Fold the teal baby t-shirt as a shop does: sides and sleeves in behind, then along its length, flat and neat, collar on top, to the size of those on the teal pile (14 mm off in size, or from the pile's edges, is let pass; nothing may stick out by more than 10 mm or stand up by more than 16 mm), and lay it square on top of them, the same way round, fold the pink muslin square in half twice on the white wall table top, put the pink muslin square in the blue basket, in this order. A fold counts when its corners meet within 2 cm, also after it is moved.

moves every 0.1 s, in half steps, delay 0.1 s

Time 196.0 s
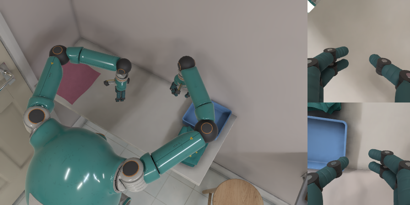C559 R534822455500600500407500536031t500475645i512524647m488524647e551776383 L453842467480598498473497596033t500526645i512476647m488476647e391781481

L452498526503466493500
L451500524503466493500
L453502524505468493500
L453504524505470493500
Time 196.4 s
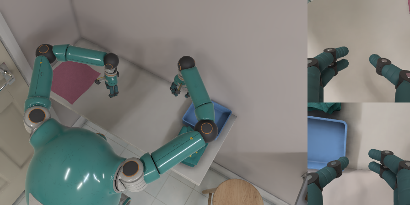C559 R534822455500600500407500536031t500475645i512524647m488524647e551776383 L442842473487599496450496586033t500526645i512476647m488476647e375780481

L455504524503470493500
L455504522503470493500
L457506521505470493500
L459508519505472493500
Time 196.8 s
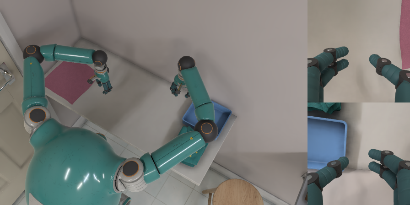C559 R534822455500600500407500536031t500475645i512524647m488524647e551776383 L432843478493600497431497573033t500526645i512476647m488476647e362779480

L463508518503474493500
L464508518503476493500
L468508515503478493500
L479506510502486498500
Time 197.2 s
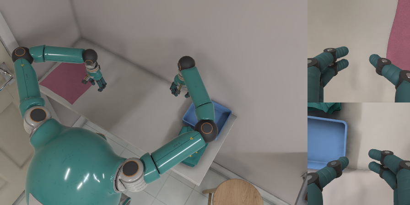C559 R534822455500600500407500536031t500475645i512524647m488524647e551776383 L424844482499600499418499557033t500526645i512476647m488476647e351779476

hold
hold
hold
B500499501
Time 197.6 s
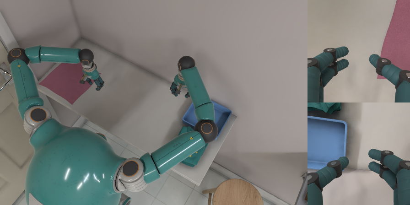C559 R534822455500600500407500536031t500475645i512524647m488524647e551776383 L422845483500600500415500552033t500526645i512476647m488476647e348779475

B499495505
B499487513
B499479522
R506500497500502500500 L504498497 B499474527
